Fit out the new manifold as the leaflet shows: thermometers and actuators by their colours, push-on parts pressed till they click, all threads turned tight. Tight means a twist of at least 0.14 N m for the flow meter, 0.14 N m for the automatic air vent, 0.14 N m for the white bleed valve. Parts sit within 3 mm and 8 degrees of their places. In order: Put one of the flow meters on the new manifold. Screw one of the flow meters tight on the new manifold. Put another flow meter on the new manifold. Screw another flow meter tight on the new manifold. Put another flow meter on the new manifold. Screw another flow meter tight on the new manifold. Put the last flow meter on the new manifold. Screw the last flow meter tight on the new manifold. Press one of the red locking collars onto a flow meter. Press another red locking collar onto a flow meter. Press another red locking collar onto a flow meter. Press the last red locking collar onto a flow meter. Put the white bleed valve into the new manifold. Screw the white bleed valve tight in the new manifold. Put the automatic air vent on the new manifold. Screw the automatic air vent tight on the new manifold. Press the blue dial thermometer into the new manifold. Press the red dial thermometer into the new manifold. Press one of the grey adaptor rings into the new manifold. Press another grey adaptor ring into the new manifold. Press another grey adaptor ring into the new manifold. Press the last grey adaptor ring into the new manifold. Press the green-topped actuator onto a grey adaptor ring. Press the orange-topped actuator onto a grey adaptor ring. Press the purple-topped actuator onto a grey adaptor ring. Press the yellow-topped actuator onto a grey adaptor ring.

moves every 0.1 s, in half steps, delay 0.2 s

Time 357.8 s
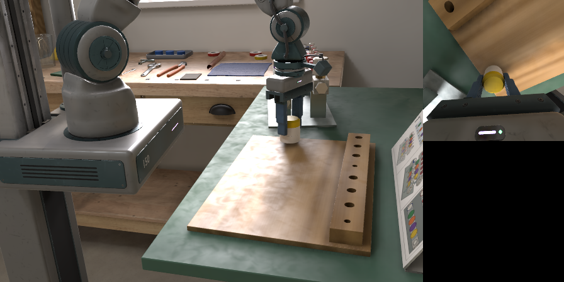C521 R542588490500600500430500429044e489460505

R504424560500512500500
R504430571500514500500e447484524
R505438579500516500500
R506446587500518500500
R508452589500518500500
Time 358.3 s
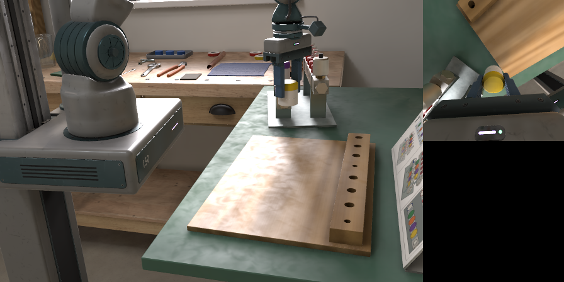C521 R543570506501600500422500437044e475454510

R507456591500518500500
R506460593500518500500
R506468593502518501500
R507476591502518501500
R506484578500516500500e494522541
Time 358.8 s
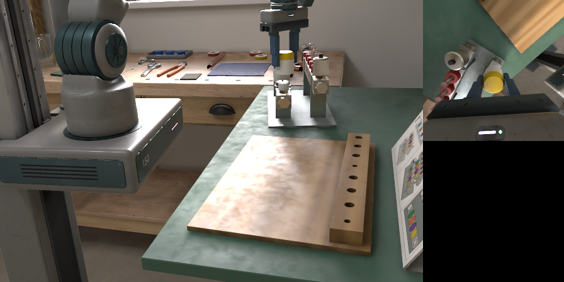C521 R544559529501600499413500451044e469456517

R504496555500512500500e497522533
R502504529
R503504510
hold
hold
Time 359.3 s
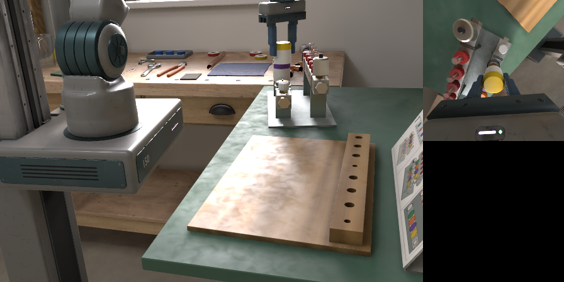C521 R545557542500600500409500459044e468460524

hold
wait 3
R499510497
R499526497
R499542497
R500552500
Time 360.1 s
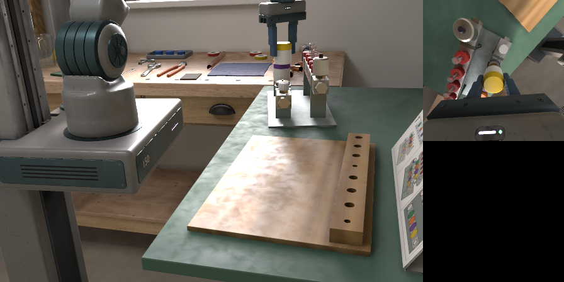C521 R545559542500600500409500459044e469461524

R500546500
R501536498
R501526498
R500524500
R500522500
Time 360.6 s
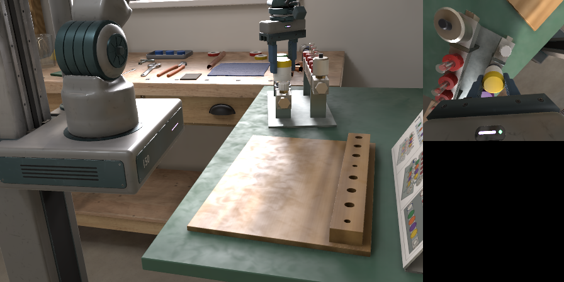C521 R545570542500600500409500459044e472464527

R501522498
R501528498
R500534500
R501534498
hold
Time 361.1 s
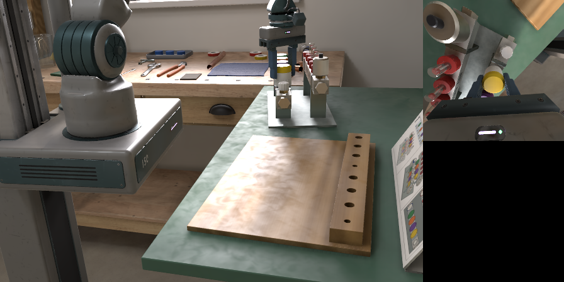C521 R545572542501600500409500459044e473465528

hold
R501524498
R501516498
R501506498
R501496498
hold
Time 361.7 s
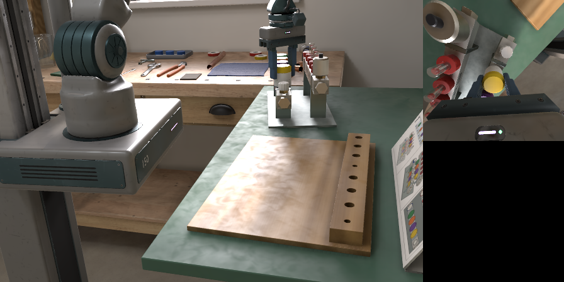C521 R545572542501600500409500459044e473465528

R501494498
hold
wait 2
R501496498500502500512
hold
hold
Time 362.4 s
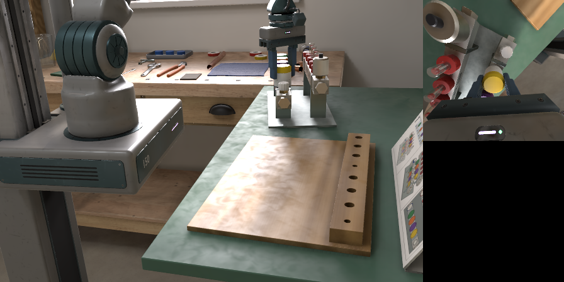C521 R545572542501600500409500459044e473465528

hold
hold
hold
R498484499
R497466501500498500500
R487440510500488500500e472478484
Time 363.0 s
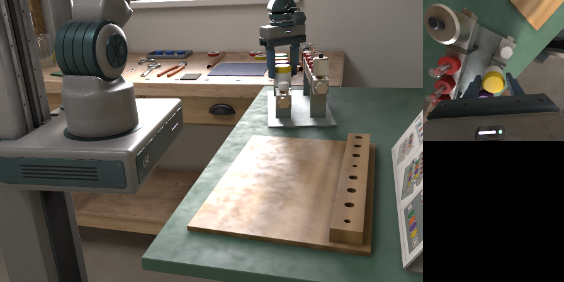C521 R545571541500600500409500460056e472464527

R473424519500476500514e459468477
R452422533500462500500
R438432542500450500500
R428450551499440502500
R427468553499440502500
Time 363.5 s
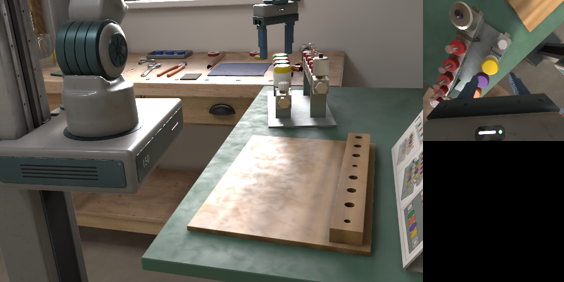C521 R538555547501600500419501442070e462456520

R444492542500454500500
R466506525500472500500
R485510511500486500500
hold
hold
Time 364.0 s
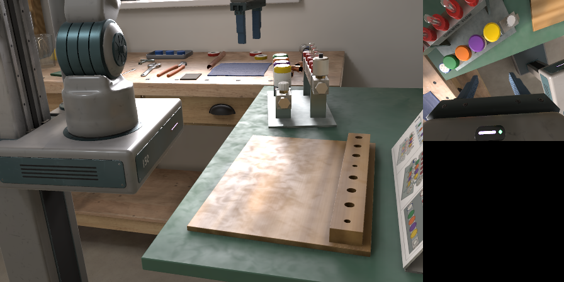C521 R524550557500600500448500415070e456452516

hold
hold
hold
hold
hold
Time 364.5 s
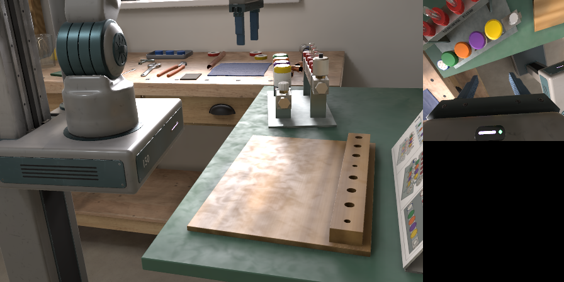C521 R524551557500600500449500414070e456452516

hold
hold
hold
hold
hold
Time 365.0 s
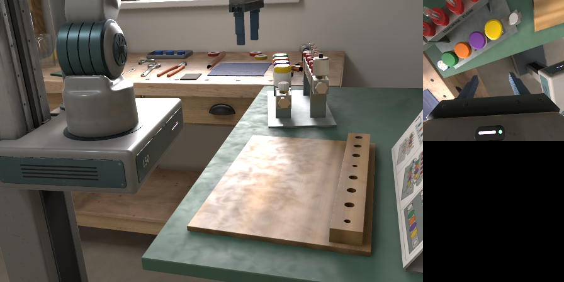C521 R524551557500600500449500414070e456452516

done
